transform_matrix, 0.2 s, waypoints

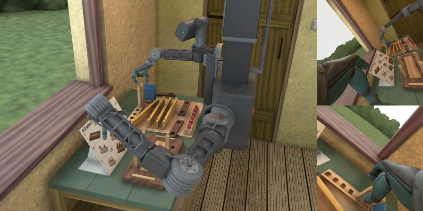R 622 -549 238, -1 1 -100, 99 10 -1, 49, tips 15 15 124, 24 79 125, 6 78 125, -10 40 66. L 470 328 433, 13 -23 -97, -48 84 -26, 96, tips 15 12 123, 21 -106 124, 4 -106 125, -13 -107 122. Base. Camera -53 1332 1104, 25 -85 -46, -96 -28 0
right matrix: -0.104 0.995 -0.014 0.622 0.995 0.104 0.011 -0.549 0.013 -0.013 -1.000 0.238; gripper: 0.049; thumb: 0.015 0.015 0.124; index: 0.024 0.079 0.125; middle: 0.006 0.078 0.125; ring: -0.010 0.040 0.066
left matrix: -0.867 -0.480 0.133 0.470 -0.498 0.837 -0.226 0.328 -0.003 -0.262 -0.965 0.433; gripper: 0.096; thumb: 0.015 0.012 0.123; index: 0.021 -0.106 0.124; middle: 0.004 -0.106 0.125; ring: -0.013 -0.107 0.122
base: 0.000 0.000 0.000

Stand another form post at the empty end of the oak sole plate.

right matrix: -0.017 1.000 -0.007 0.645 1.000 0.017 0.006 -0.584 0.007 -0.007 -1.000 0.212; middle: 0.006 0.079 0.125
left matrix: -0.865 -0.486 0.125 0.470 -0.502 0.836 -0.222 0.328 0.003 -0.254 -0.967 0.433
